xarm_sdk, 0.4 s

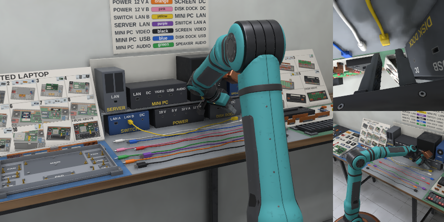R 757 -370 47, 12 -77 -63, 99 16 0, 23. Camera -426 499 415, 88 -42 -24, -44 -90 -4
arm.set_servo_cartesian([757.2, -370.3, 46.8, -180.0, 50.9, 99.1])
arm.set_gripper_position(176)

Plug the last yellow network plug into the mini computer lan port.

arm.set_servo_cartesian([755.6, -377.5, 29.6, -179.8, 55.2, 99.7])
